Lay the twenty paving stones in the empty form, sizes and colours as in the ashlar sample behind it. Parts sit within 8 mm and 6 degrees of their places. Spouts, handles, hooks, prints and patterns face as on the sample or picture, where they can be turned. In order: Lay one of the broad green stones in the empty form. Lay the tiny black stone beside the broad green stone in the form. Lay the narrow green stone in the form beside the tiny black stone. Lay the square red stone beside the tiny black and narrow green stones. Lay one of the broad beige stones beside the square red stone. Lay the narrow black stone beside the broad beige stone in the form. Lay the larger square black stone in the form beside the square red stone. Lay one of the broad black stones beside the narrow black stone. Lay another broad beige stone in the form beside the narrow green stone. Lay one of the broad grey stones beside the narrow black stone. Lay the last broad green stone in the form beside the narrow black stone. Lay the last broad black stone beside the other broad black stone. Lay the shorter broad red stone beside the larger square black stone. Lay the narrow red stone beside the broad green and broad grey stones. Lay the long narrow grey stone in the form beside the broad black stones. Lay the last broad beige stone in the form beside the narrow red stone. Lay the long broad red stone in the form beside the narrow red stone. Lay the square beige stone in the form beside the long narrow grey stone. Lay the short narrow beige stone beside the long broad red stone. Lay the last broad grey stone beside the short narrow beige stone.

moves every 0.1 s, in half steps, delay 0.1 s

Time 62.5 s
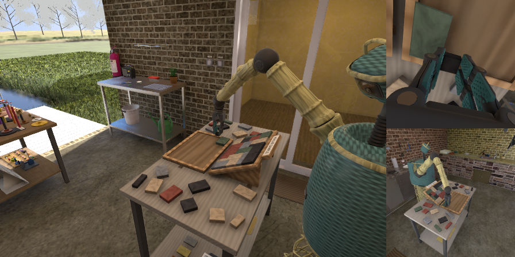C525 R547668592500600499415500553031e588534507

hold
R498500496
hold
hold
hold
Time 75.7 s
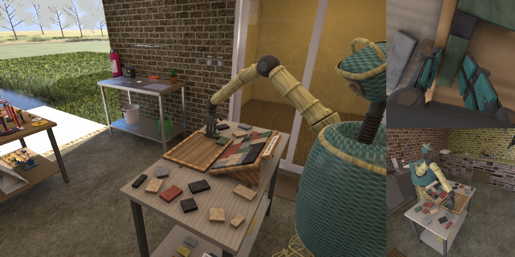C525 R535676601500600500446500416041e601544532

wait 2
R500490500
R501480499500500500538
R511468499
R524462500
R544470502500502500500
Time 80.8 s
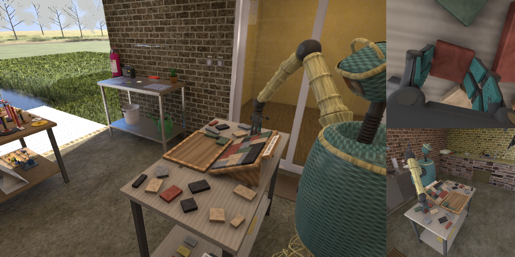C525 R621677607500600500439500421065e654527539

R481430491
R462444488500498500500
R447470485
R434490484500498500500
R425496482
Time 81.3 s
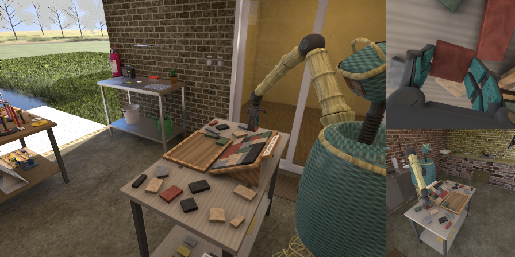C525 R612665605500600500439500420065e652520531

R424498477500498500500
R424496477
R424498477499496501500
R422498479
R424498480501498501500
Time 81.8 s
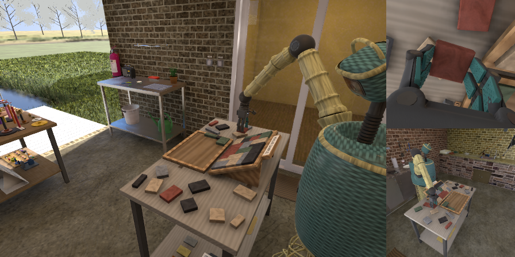C525 R591665599500600500442500419065e639521529

R422496479501498501500
R424496477
R425496479500498500500
R425498479
R422498479500498500500
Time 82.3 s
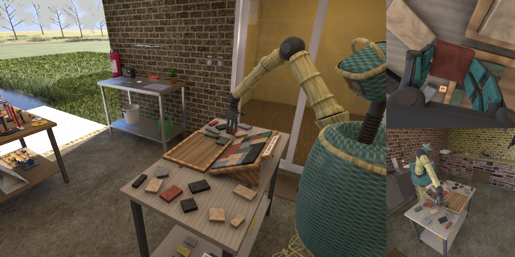C525 R570665593500600500443500418065e625523525

R422498479499498501500
R424500477500496503500
R425504479
R427508480
R431512481500498500500
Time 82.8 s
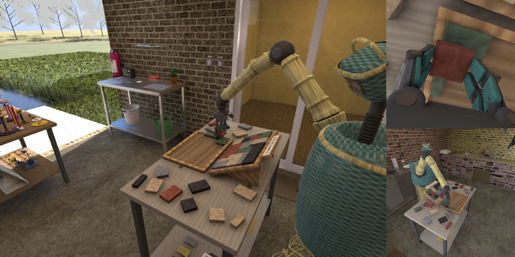C525 R549665587500600500445500417065e612527522

R441514485
R460510488500498500500
R477504493
R490500496
hold
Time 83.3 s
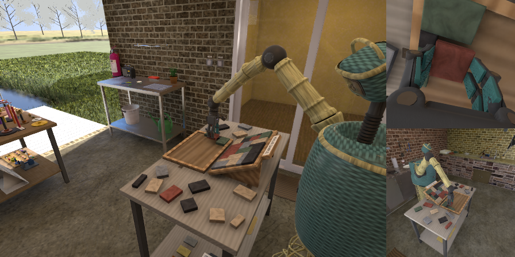C525 R537668584500600500446500416065e602532521

hold
hold
R500502497
R499508499
R500514500
R501516501
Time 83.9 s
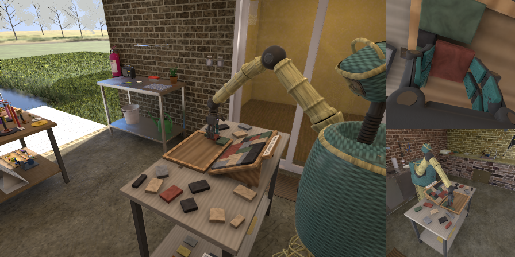C525 R537670584500600500446500416065e602533521

R508514500
R513510501
R510508501
R506508500
R501504499
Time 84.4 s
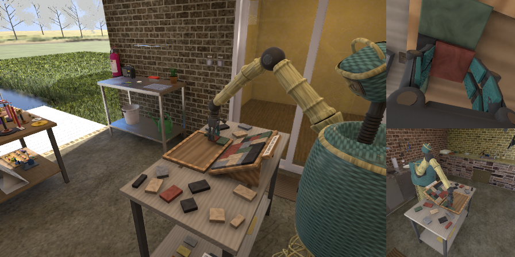C525 R538674585500600500446500416065e602534523

R499502499500500500510
R499500499500500500503
hold
hold
hold
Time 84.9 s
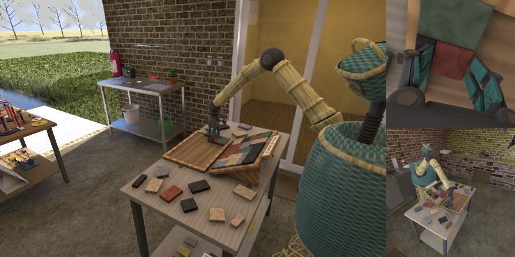C525 R538675584500600500446500416068e601535523

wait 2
R499492499
R500482500500498500511
R509472502500494500500
R517468508500488500500
R532476515500478500500
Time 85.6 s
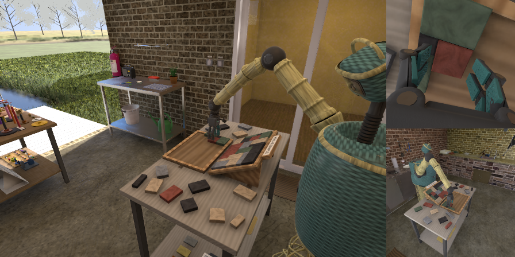C525 R539671585500600500448500415079e603533522

R546490520500470500500
R560496526500468500500
R566498532500468500500
R568498532500466500500
R568498532500466500500
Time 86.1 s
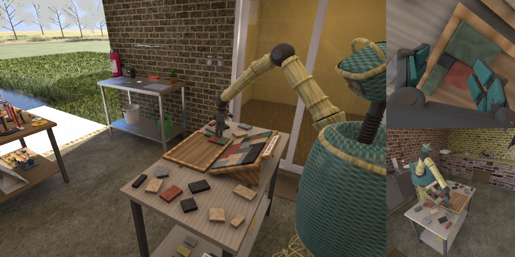C525 R552668591500600500472500404079e617530529

R568500532500468500500
R568500532500468500500
R570500530500466500500
R570500530501466499500
R570506533501468499500
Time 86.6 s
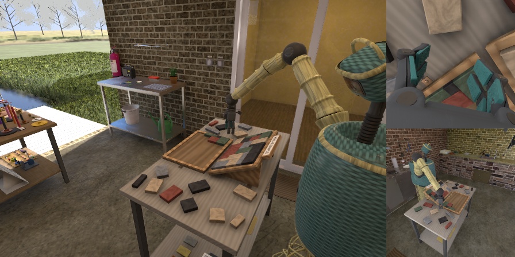C525 R571668600499600500504500400079e637530539

R567514530500468500500
R561520528500468500500
R554522524500470500500
R536514516501476499500
R520508507501484499500
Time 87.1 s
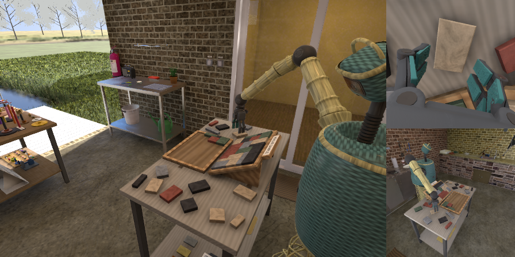C525 R589673609499600499534500406079e654535546

R509502502500492500500
hold
hold
hold
R500508497
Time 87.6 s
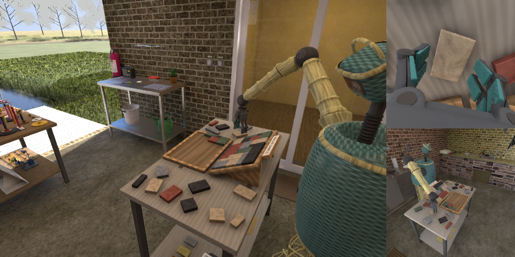C525 R592674610499600500541500409079e657536548

R501518499501500499500
R500522500
R500520500e499514510
R500514500e502512510
R501508499
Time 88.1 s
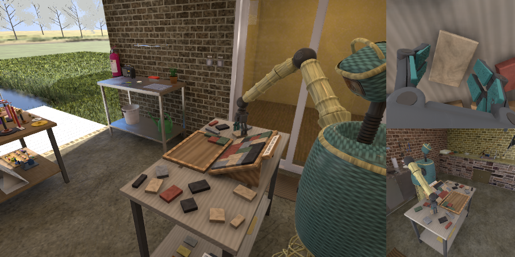C525 R592678610500600500541500409079e656538549

hold
hold
R500498500500500500476
hold
hold
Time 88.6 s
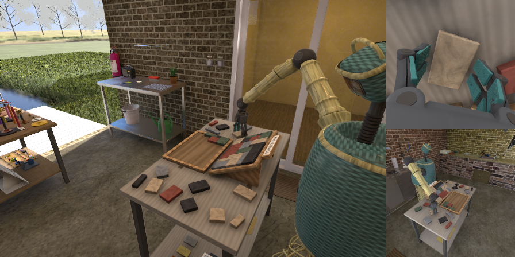C525 R592679610500600500541500409079e656539550

hold
hold
hold
R500488497
R498476496500502500500
R491452492500506500500
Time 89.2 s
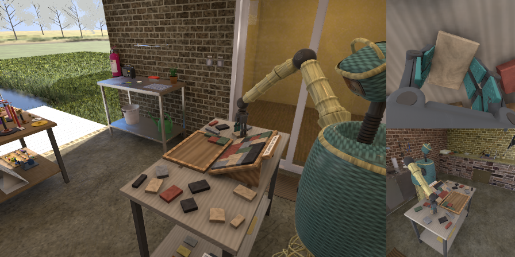C525 R592678610500600500541500409065e656539550

R482430484500512500500
R467418471500522500500
R452420457500530500500
R437434447500532500500
R432454442499532499500
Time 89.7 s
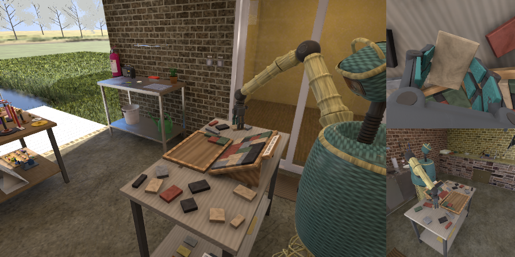C525 R583660603499600500523500403065e653528540

R430474440499532499500
R429490439500534500500
R429496439500534500500
R430498437500532500500
R431500439500532500500
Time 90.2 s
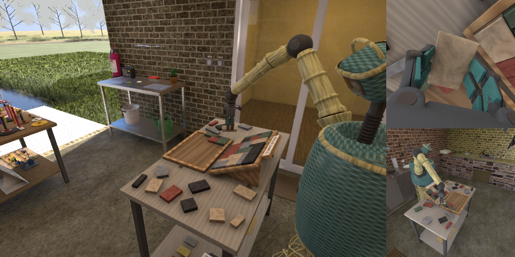C525 R564656586500600500491500400065e635520527

R430504440500532500500
R430516440500532500500
R430528440500534500500
R439542445500534500500
R448546453500530503500
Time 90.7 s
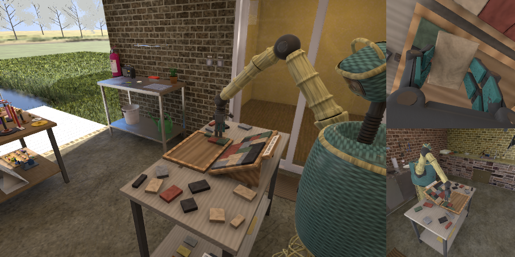C525 R545661570501600500460500408065e613520514

R464536468500524503500
R479520481500516500500
R491506492
R497500497500502500500
hold
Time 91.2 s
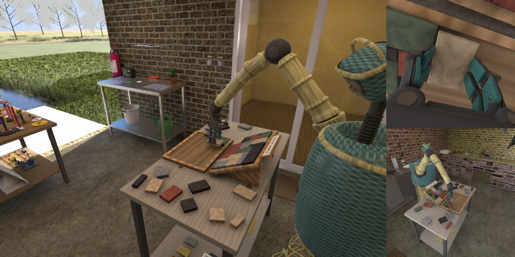C525 R538668563500600500446500416065e601524509

hold
R501496499
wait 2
R503496500
hold
R501496499
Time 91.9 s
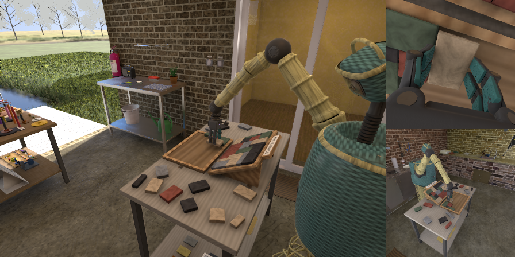C525 R538668563500600500446500416065e601524509

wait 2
R501504499
R503510497
R503514497
R501514499
R503512503
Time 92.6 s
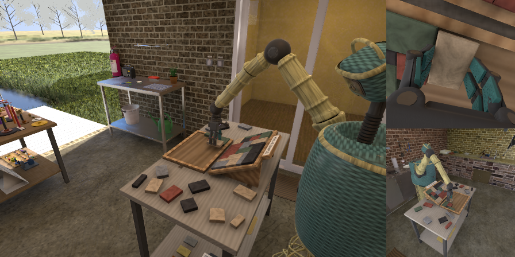C525 R539671563500600500446500416065e601525509

R506510505
R507508504
R506506500
R503502497
R500502497500500500510
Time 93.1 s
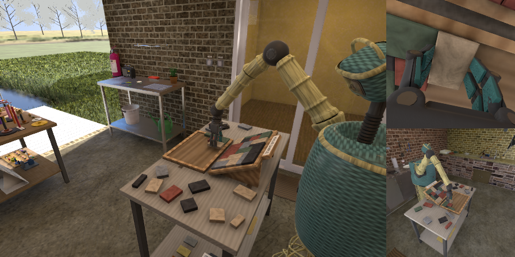C525 R540674564500600500446500416065e600526511

hold
hold
hold
hold
R500500500500500500493
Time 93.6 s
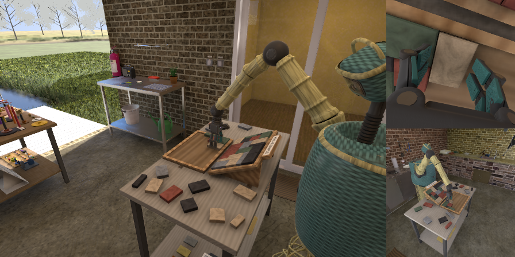C525 R540675563500600500446500416075e600527511

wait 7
R499500499
hold
R500500500
hold
R500498500
R500492500
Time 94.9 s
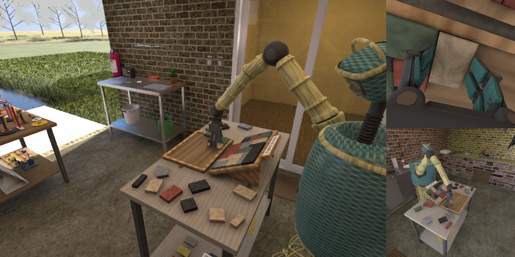C525 R540675564500600500446500416068e600527511

R499484499500498500478
R491474492500492500500
R479468484500486500500
R460476470500478500500
R441488455500470500500
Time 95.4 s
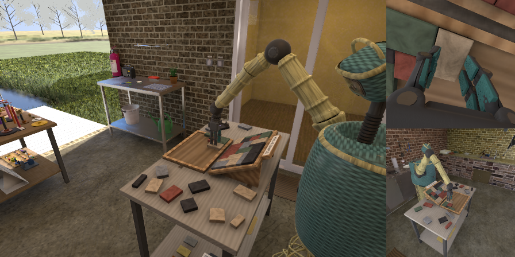C525 R538670562500600500451500413046e602524510

R426498445500464500500
R417500440500464500500
R414500437500464500500
R414500437500464500500
R414500434499464501500
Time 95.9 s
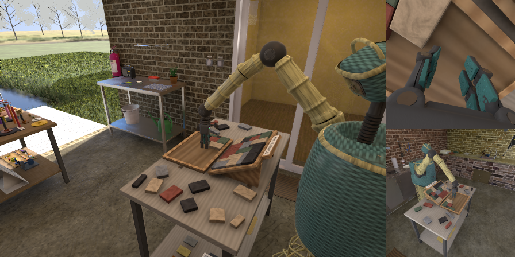C525 R518668547501600500481500402046e594527505

R414500437500464503500
R414498437500464503500
R414500434500464500500
R414500437500466500500
R414502437499466501500
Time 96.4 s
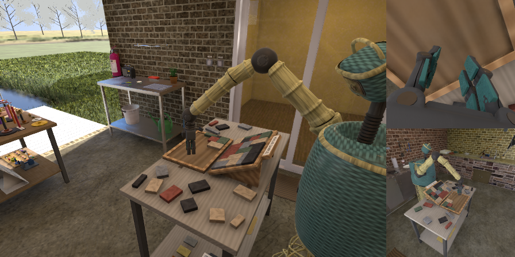C525 R494668529500600500515500401046e582534499

R414500437499464501500
R414500437499464501500
R416500438500464500500
R416500435501464501500
R414500437500464503500
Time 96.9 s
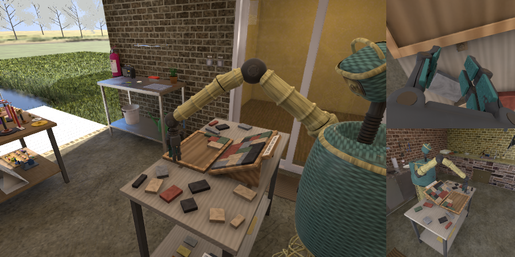C525 R471668512501600500548500412046e570545494

R414500437499464501500
R414500437499466501500
R414502437500466503500
R414506434500464503500
R416512438500464500500
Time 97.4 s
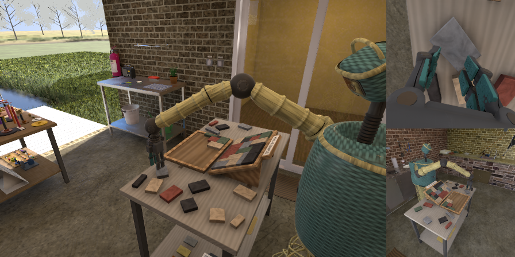C525 R447668494500600500574500433046e557561487

R423518445500464500500
R435518453500466503500
R456512466500474503500
R473506479500482503500
R487504491
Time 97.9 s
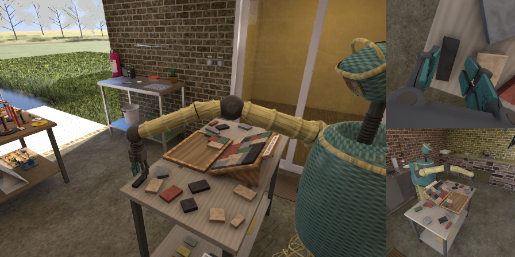C525 R429672480501600500591499460046e545582477

R496502499500498500500
hold
hold
R501508501
R501518501
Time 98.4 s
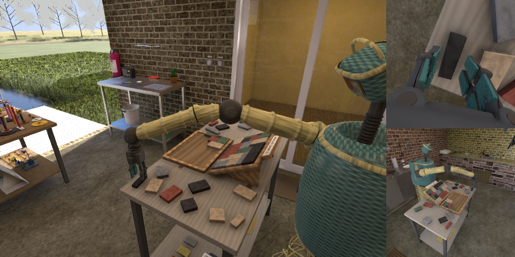C525 R427672479500600500593500463046e544585475

R500526500
R500524500
R500516500
R500508500
R500504500
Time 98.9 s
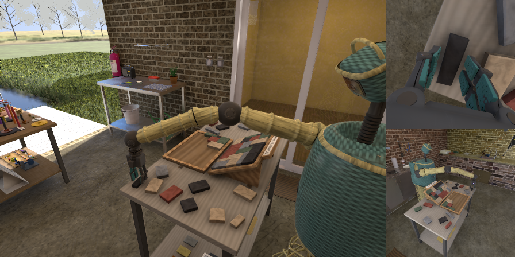C525 R427678479500600500593500463046e543588476

hold
R501500499500500500475
hold
hold
hold
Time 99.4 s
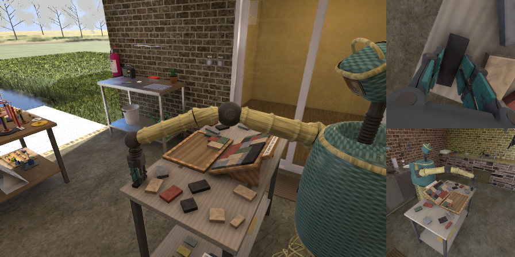C525 R427678479500600500593500463031e543588476

hold
hold
R500482500
R501464501
R509440505500496500500
R518430510500490500500
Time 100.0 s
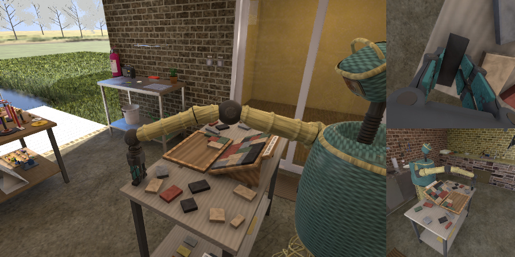C525 R427674479500600500593500464031e543586476

R531444522500484500500
R546470533500480500500
R559488542500476500500
R566494546499476499500
R569496546499476499500
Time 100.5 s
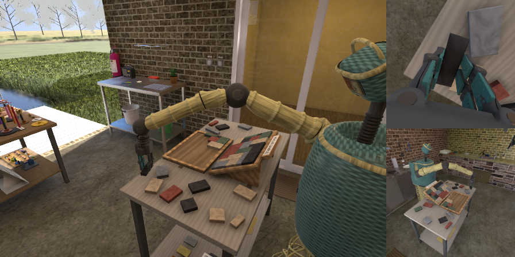C525 R439664487500600501598501481031e552569484

R568496547500476500500e549452560
R568498547500476500500
R568498547499476499500
R569498546500476497500
R571498547501476499500
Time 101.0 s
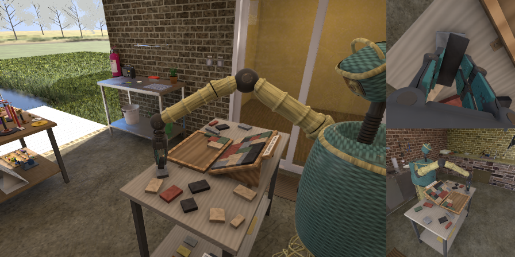C525 R458664500499600500600501504031e565555499

R569498548500476500500
R569496548499476499500
R568498547499476499500
R566498546501476499500
R568498547501476499500
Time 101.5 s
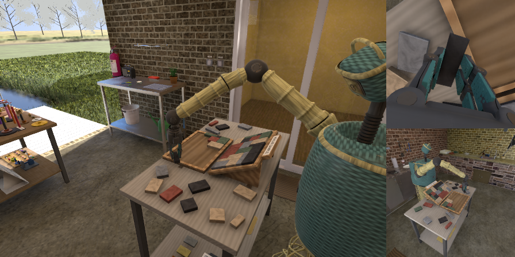C525 R477664514500600500596500527031e580547514

R568496547500476500500
R569498546500476500500
R568498547500476500500
R566498546499476499500
R568498544500478497500
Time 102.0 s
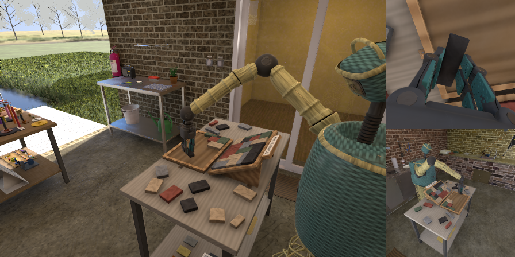C525 R495664527499600500587501549031e596543526

R568498547501478499500
R568498547500476500500
R569500546500476500500
R568500547500476500500e569506543
R568504547501476499500e569510543
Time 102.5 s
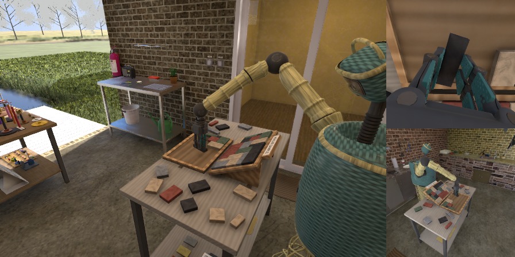C525 R514664540499600500574501567031e613541538

R568510544500476497500e565512539
R560512540499476499500
R552512535500478500500
R535510523500482500500
R521506513501488499500
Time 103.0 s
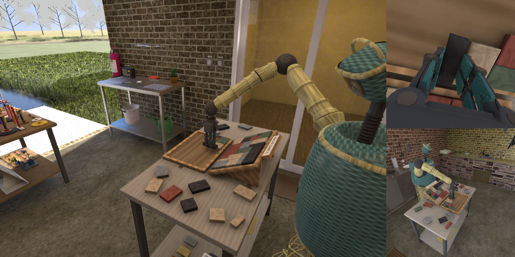C525 R530667552500600500557501582031e631545549

R509502505501494499500
hold
hold
hold
R500504500
R501510499
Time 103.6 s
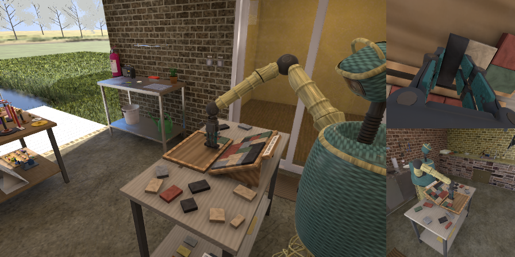C525 R532668553500600500554500584031e633546550

R500514497
R500516500
R503514503
R507512504
R509508502
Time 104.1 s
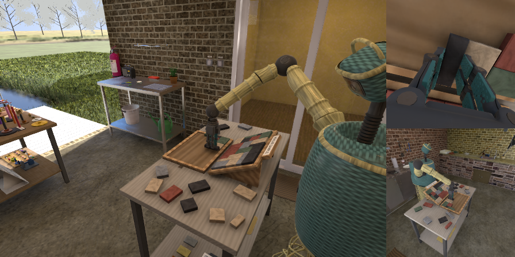C525 R532672553500600500554500584031e632547551

R506506500
R501504499
R500502497500500500510
hold
hold
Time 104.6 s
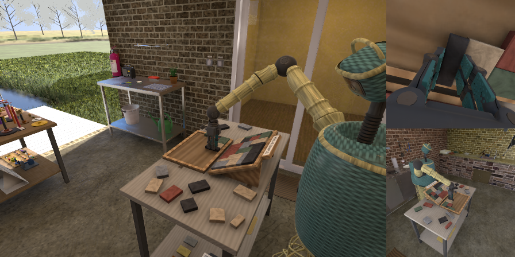C525 R533674554500600500554500584036e632548551

hold
hold
R499500499500500500492
hold
hold
